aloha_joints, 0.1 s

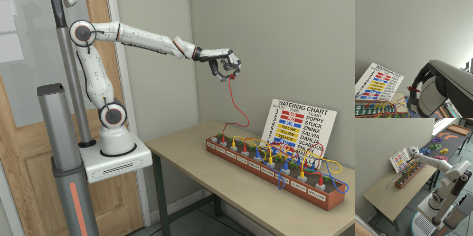R joints 7 -16 126 107 -24 -97, 615 -145 1257, 38 -34 -86, 83 -29 48, 0, tips 25 51 154, 26 78 156, 10 64 89, -15 61 79, -31 59 72. Torso joints 589. Base. Camera -164 -1283 1558, 36 87 -33, 90 -41 -10
[0.115, -0.274, 2.207, 1.872, -0.422, -1.697, 0.00, 0.025, 0.051, 0.154, 0.026, 0.078, 0.156, 0.010, 0.064, 0.089, -0.015, 0.061, 0.079, -0.031, 0.059, 0.072, 0.589, 0.000, 0.000, 0.000]

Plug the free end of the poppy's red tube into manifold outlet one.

[0.195, -0.185, 2.148, 1.875, -0.445, -1.779, 0.00, 0.029, 0.069, 0.145, 0.030, 0.061, 0.146, 0.009, 0.064, 0.089, -0.015, 0.061, 0.079, -0.030, 0.059, 0.072, 0.589, 0.000, 0.000, 0.000]
